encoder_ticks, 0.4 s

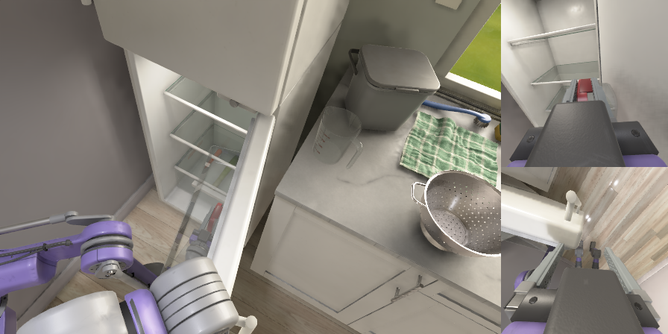R joints -28 27 59 -4 82 29, 472 74 1107, 0 0 -100, 0 -100 0, 80. L joints 14 73 162 89 -56 -84, 490 524 668, 35 94 -5, 94 -35 -6, 26. Torso joints 250. Camera 488 1 1685, 10 58 -81, 99 -1 11
1727,2356,2723,1997,2978,2373,80,2203,2877,3890,3065,1411,1090,26,250

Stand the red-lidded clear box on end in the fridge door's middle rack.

1727,2356,2724,1997,2978,2373,80,2202,2879,3888,3062,1410,1087,50,250
